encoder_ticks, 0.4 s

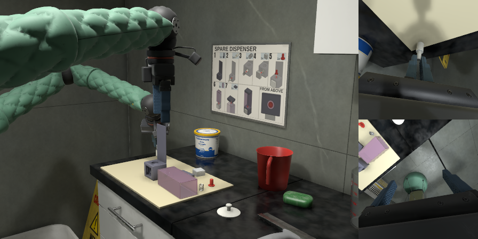R joints 136 44 -111 100 -57 97 -128, 706 -226 310, 0 0 -100, 0 -100 0, 110. L joints 126 47 -126 107 -95 91 -57, 785 372 69, 16 47 -87, -95 32 0, 9. Torso joints 476. Base. Camera 569 -1074 465, 21 96 -20, 98 -21 0
3596,2552,784,3188,1400,3151,591,110,3481,2588,609,3265,967,3087,1404,9,476,0,0,2048

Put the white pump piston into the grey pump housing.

3596,2552,784,3188,1400,3151,591,110,3480,2597,646,3234,1074,3117,1493,7,476,0,0,2048
